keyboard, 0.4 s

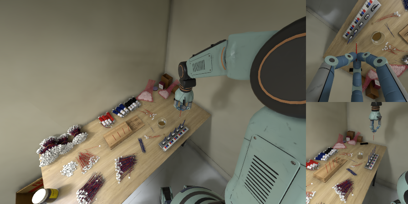R 164 504 391, 6 100 -1, -75 5 66, 0, tips 0 -9 146, 5 3 146, -5 3 146. Base. Camera 796, 0 76 66, 100 0 0

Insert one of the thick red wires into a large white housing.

> d37 f80 w9 k1 q15
